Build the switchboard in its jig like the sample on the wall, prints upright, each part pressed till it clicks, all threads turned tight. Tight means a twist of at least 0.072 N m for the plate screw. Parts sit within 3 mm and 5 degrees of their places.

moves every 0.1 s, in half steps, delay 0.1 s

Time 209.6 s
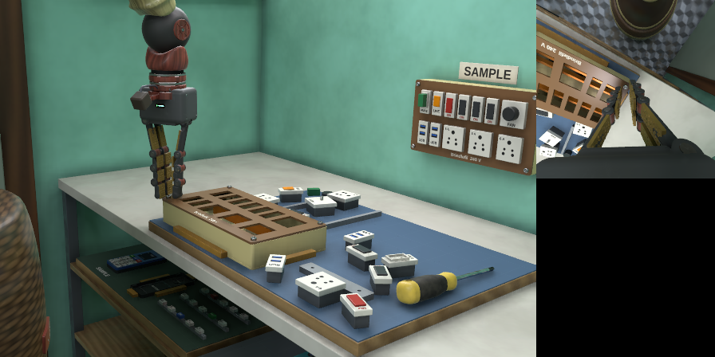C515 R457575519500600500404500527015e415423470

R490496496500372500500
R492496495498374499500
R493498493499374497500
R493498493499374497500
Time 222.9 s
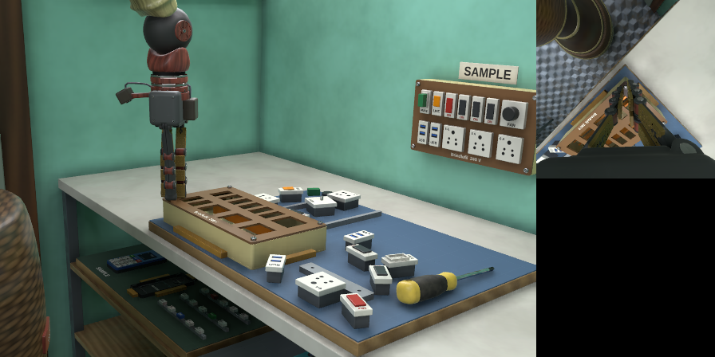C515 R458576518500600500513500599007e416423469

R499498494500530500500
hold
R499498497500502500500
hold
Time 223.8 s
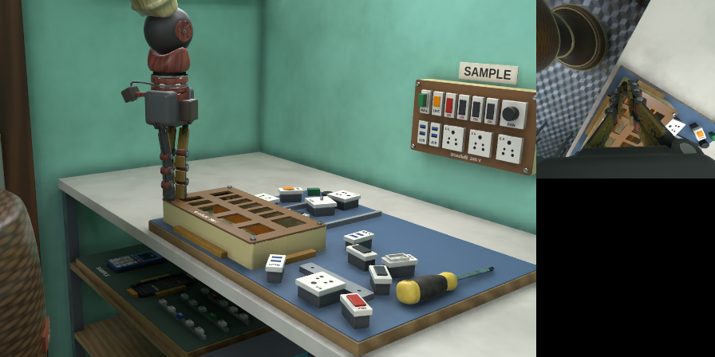C515 R458576517500600500534500594007e416423469

hold
hold
R498490499
R498476499
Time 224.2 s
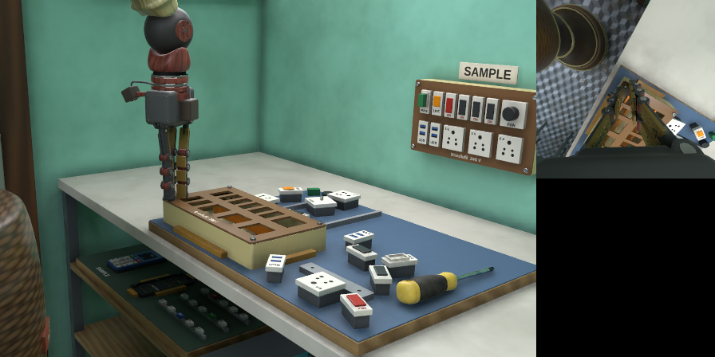C515 R458575517500600500534500594015e416423469

R508470503501492498539
R525480509501480498500
R552492523500460500500
R581498537498440499500
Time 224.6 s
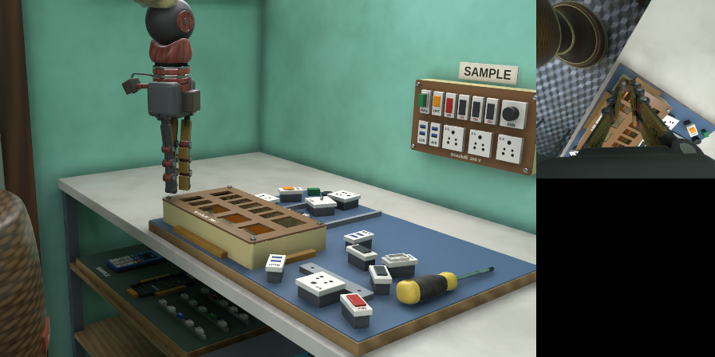C515 R460572518500600501528499596015e415421468

R606498550498422499500
R620500557499410497500
R619498556501408498500
R603498546501418498500
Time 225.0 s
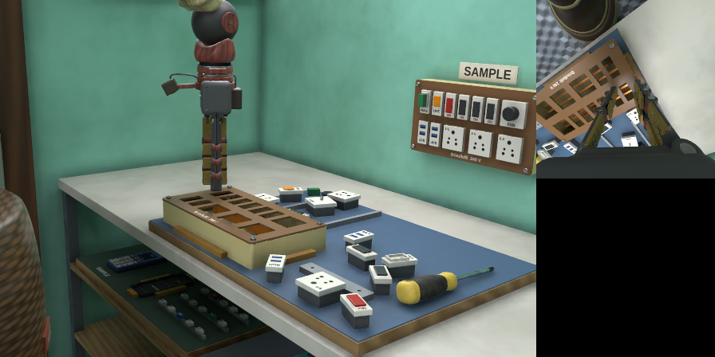C515 R484572529500600500470500596042e431431477

R579496536501438498500
R552496523502458497500
R526496512502476497500
R508494503
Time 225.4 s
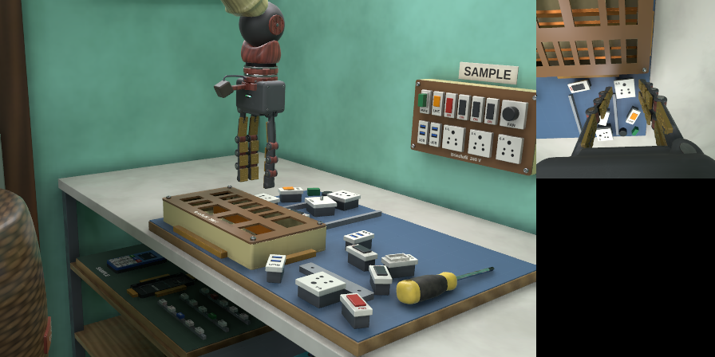C515 R498573536499600500437499578054e437436481

hold
hold
hold
R500520500500500500500
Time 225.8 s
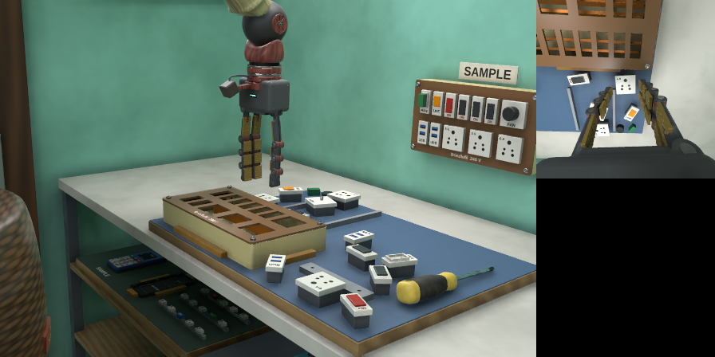C515 R499572537500600500434500575054e438436481

R500540500497500501500
R498544499
R498528499
R498512496
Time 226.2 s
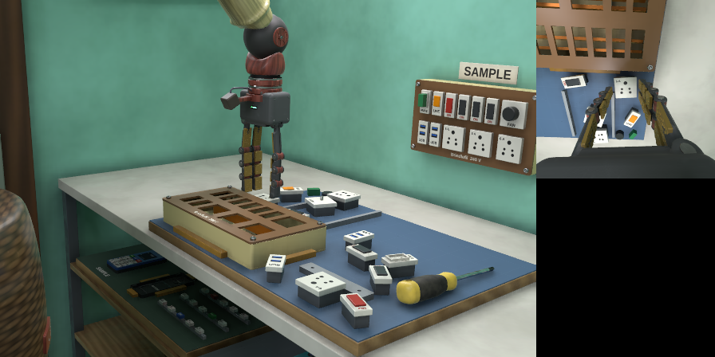C515 R499579537499600499434500575054e440440484

R498504496
hold
hold
hold
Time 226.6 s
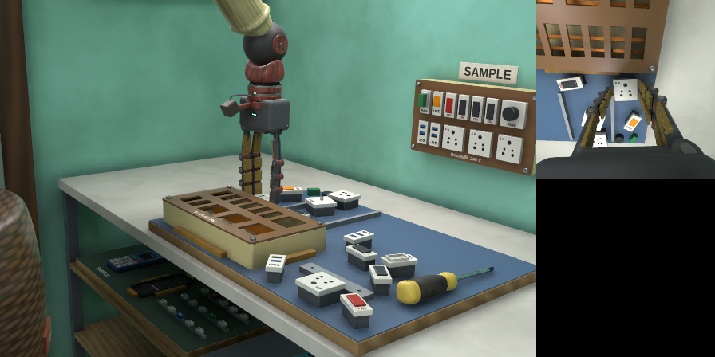C515 R499581537500600499434500575054e441441484

R498496496500500500484
R498496496
hold
hold
hold
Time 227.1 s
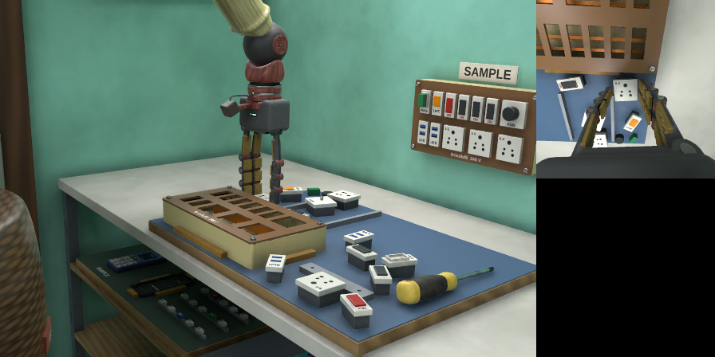C515 R499581537500600499434501575050e441441484

hold
hold
hold
hold
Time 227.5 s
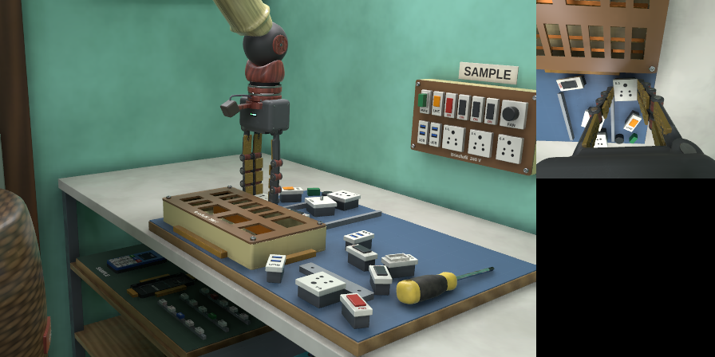C515 R499581537500600499434501575047e441441484

hold
hold
hold
R498474499
R498448499
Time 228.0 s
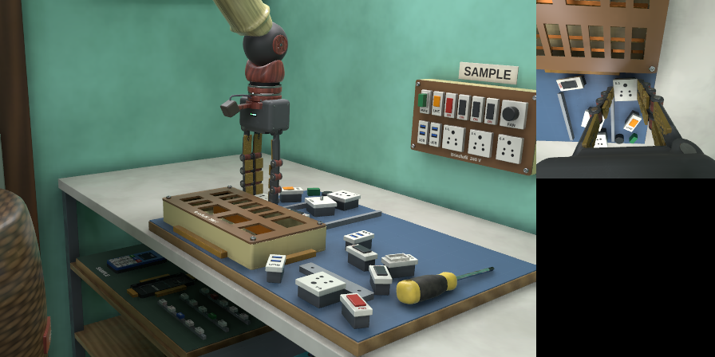C515 R499581537500600499434501575047e441441484

R499424497
R497424493500504500500
R497446486500516500500
R499476476500534500500
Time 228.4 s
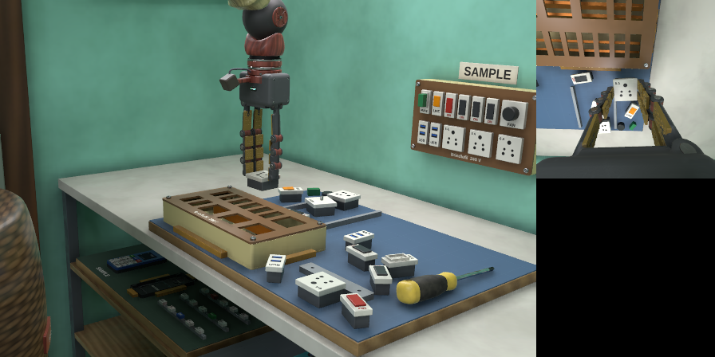C515 R499568536500600500436501576047e437435481

R498496458502560501500
R497498444502582501500
R495498433500600500500
R495494429500608500500
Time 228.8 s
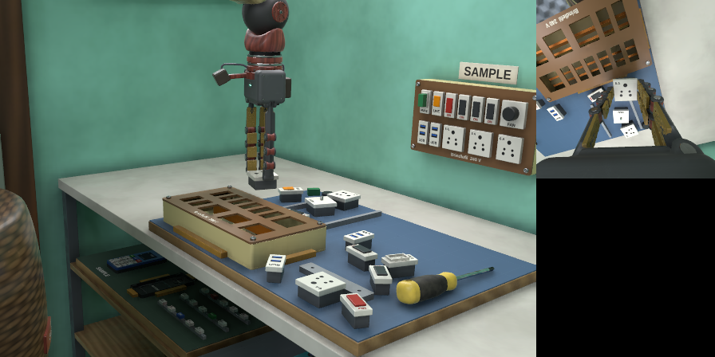C515 R499567528500600500476500597047e435432476

R496496427500612500500
R496498427500612500500
R496498427500612500500
R495496429500612500500
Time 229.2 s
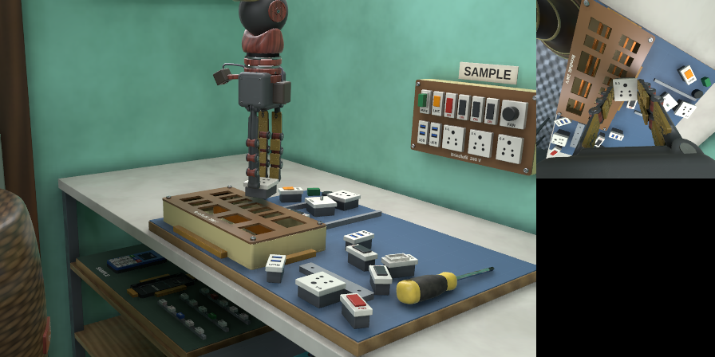C515 R498567514500600500551500586047e434428469

R494496427500612500500
R495496426500612500500
R496496427502612501500
R496496427502612501500
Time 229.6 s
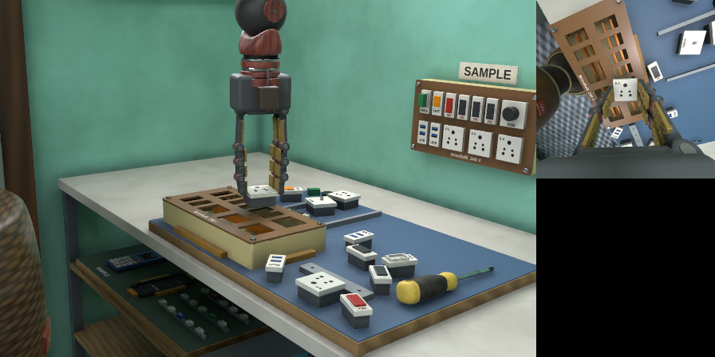C515 R498567499501600500597499524047e431425461

R496498427499612502500
R495498429499608502500
R496496436500600500500
R496496443500586500500
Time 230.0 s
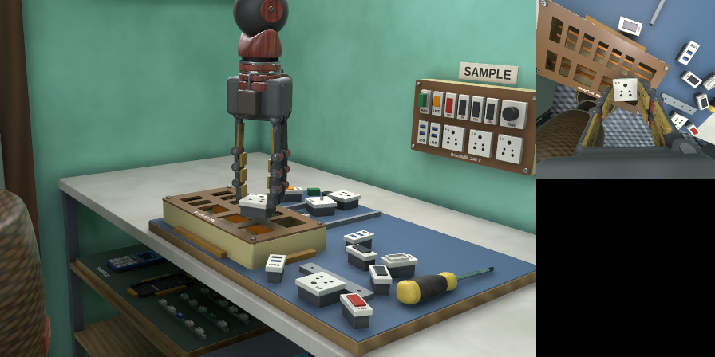C515 R497567485500600501587501450047e430423455

R498496458500562500500
R498498473500538500500
R497498489498518499500
hold
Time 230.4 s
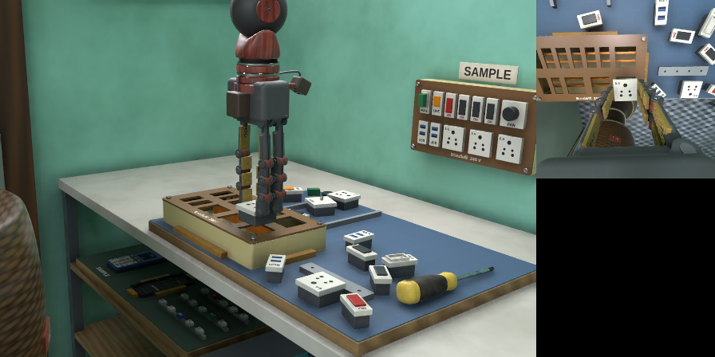C515 R497567478500600501560500420047e429421451

hold
R499496497
hold
hold
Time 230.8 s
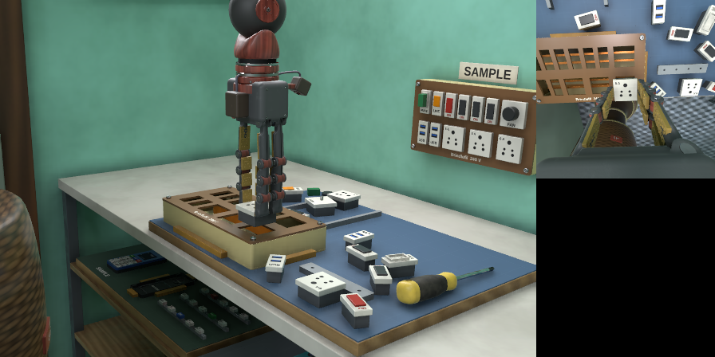C515 R497567478501600500560500420047e429421451

R498504499
R498514499499500502500
R498518499
R499518497
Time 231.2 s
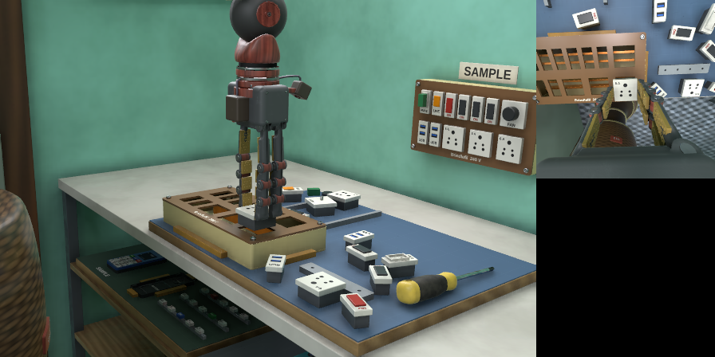C515 R497569478500600499560500420047e430422451

R499516497
R498518496
R499518497
R499516497
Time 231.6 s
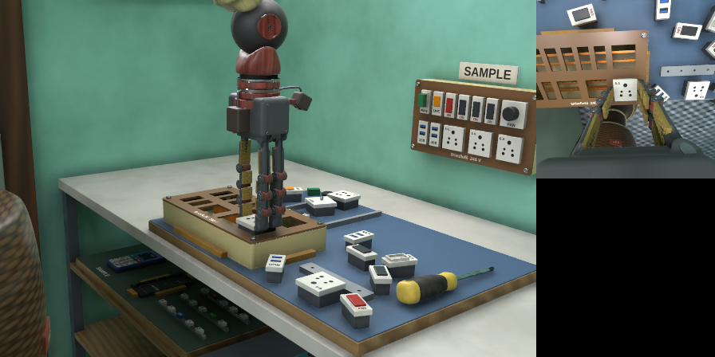C515 R497573478500600499560500420047e432424452

R499512497
R499514497
R499518497
R499522497
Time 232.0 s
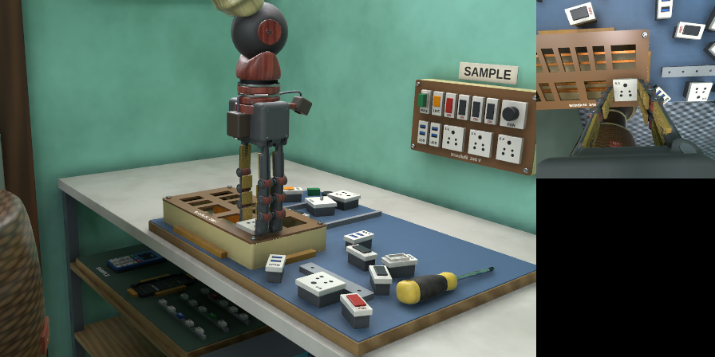C515 R497575478500600500560500420047e434425453

R498524499
hold
R499522497
hold
hold
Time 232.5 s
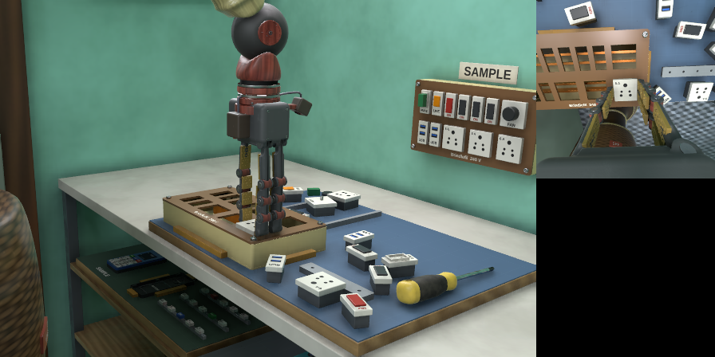C515 R497575478499600500560500420047e435426453

R499508497
R499498497500500500510
R499496497501500498505
hold
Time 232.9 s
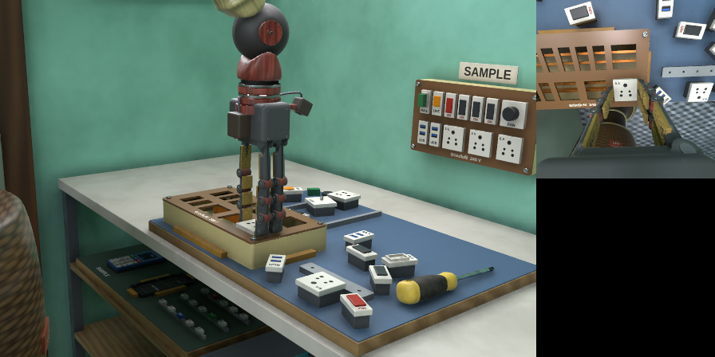C515 R497575478499600500560500420047e434425453

hold
hold
R497494498500500500500
R497492498
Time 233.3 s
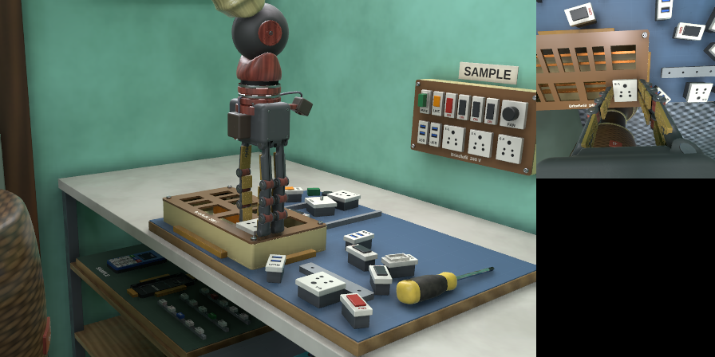C515 R497575478500600500560500420052e433425453

R498476496
R503464495500496500503
R526466488501480498500
R553482479500462500500
